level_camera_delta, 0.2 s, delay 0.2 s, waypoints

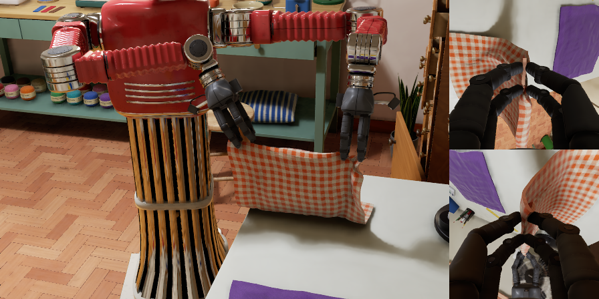R 16 677 1311, 43 75 -51, 27 43 86, 3, tips 18 -9 147, 18 10 148, -18 5 149, -18 -5 149. L 259 686 1230, -13 90 -41, -27 -43 -86, 0, tips 19 8 146, 18 -8 147, -18 -8 147, -18 10 147. Camera 1699, -2 47 88, 100 4 0

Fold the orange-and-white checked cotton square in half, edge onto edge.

R474552419500500500498t500508497i500488495m500486494r500514494 L474551419500500500499t500488495i500520490m500520490r500481491
